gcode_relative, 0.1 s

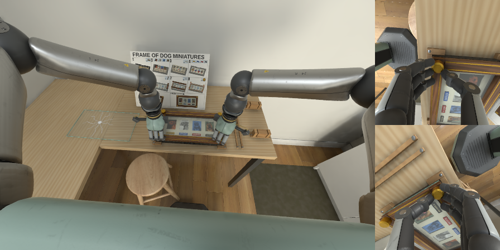R 485 -131 55, -3 3 -100, -89 46 4, 16, tips 0 -16 144, 23 14 146, 0 18 147, -23 12 144. L 479 165 56, -4 0 -100, 100 0 -4, 13, tips 0 16 144, 23 -15 146, 0 -15 146, -23 -10 144. Base. Head 4 54. Camera 129 5 646, 58 4 -82, 7 -100 0

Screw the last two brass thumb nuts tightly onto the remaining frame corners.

T1 G91 G1 X1.7 Y-2.0 Z-0.1 A-0.2 B0.1 C-11.8 S1.0
T2 G91 G1 X-2.2 Y0.7 Z-0.9 A0.1 B0.0 C-11.8 S0.0
